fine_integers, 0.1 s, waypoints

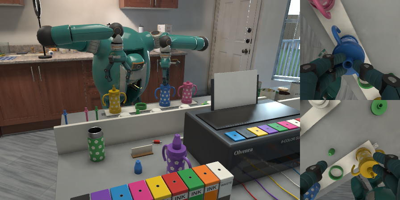R 344 -210 222, 0 0 -100, -73 -68 0, 76, tips 0 -47 145, 12 46 147, -12 46 147. L 336 97 156, 2 0 -100, 71 -70 2, 8, tips 0 12 145, 12 -15 146, -12 -12 146. Base. Camera 1288 -659 491, -78 53 -35, 56 83 0
34353,-21042,22177,28794,-12518,48,7600,0,-4712,14539,1151,4593,14661,-1151,4605,14680,33564,9705,15593,28888,12084,336,844,0,1226,14481,1151,-1456,14601,-1151,-1199,14598,0,0,0

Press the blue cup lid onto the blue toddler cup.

34307,-20974,22143,28789,-12517,30,7639,0,-4742,14539,1152,4652,14654,-1152,4690,14679,33619,9707,15153,28952,12145,157,0,0,-312,13784,1152,-236,14162,-1151,-11,14139,-3,-24,-3
